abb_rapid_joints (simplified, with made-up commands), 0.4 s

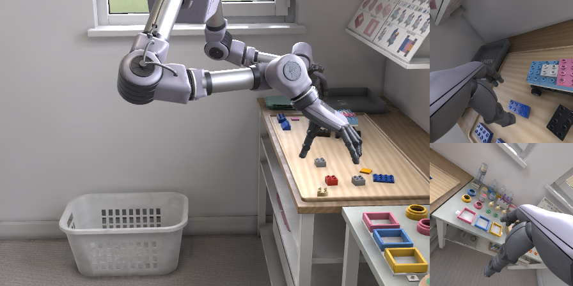R joints -24 51 126 27 -58 32, 397 -406 254, 0 0 -100, 100 0 0, 96, tips 15 -12 123, 26 105 124, 5 106 125, -16 106 122, -40 102 103. L joints -7 31 86 -2 -61 67, 408 560 119, 0 -2 -100, -54 -84 1, 76, tips 15 -2 124, 25 -92 125, 5 -93 125, -11 -40 66, -27 -38 59. Torso joints 736. Base. Camera 307 -1675 732, -13 93 -34, 99 13 -1
T_ROB_R: MoveAbsJ [-23.6,50.8,125.8,26.6,-58.3,32.1], v10, fine, tool0;
T_ROB_R: g_MoveTo 96.0;
T_ROB_R: Set_thumb [15.0,-12.1,123.1];
T_ROB_R: Set_index [25.9,105.4,124.4];
T_ROB_R: Set_middle [5.0,106.3,125.3];
T_ROB_R: Set_ring [-16.1,106.2,121.7];
T_ROB_R: Set_little [-39.7,102.0,103.2];
T_ROB_L: MoveAbsJ [-6.7,31.4,85.5,-1.6,-60.7,67.1], v10, fine, tool0;
T_ROB_L: g_MoveTo 76.1;
T_ROB_L: Set_thumb [15.3,-1.5,124.2];
T_ROB_L: Set_index [24.7,-92.4,125.4];
T_ROB_L: Set_middle [5.0,-92.9,125.4];
T_ROB_L: Set_ring [-11.3,-40.3,66.1];
T_ROB_L: Set_little [-27.1,-37.8,59.2];
Set_torso [735.7];
Set_base [0.0,0.0,0.0];

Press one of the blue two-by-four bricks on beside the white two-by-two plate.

T_ROB_R: MoveAbsJ [-23.5,50.6,125.8,26.6,-58.4,32.0], v10, fine, tool0;
T_ROB_R: Set_thumb [15.0,-12.0,123.1];
T_ROB_L: MoveAbsJ [-12.4,34.1,86.2,-3.4,-67.0,86.2], v200, fine, tool0;
T_ROB_L: g_MoveTo 76.3;
T_ROB_L: Set_thumb [15.3,-1.4,124.2];
T_ROB_L: Set_index [25.2,-92.8,125.4];
T_ROB_L: Set_middle [5.0,-92.6,125.4];
T_ROB_L: Set_ring [-11.5,-40.5,65.4];
T_ROB_L: Set_little [-27.3,-37.7,58.6];
Set_base [0.0,-0.2,0.0];
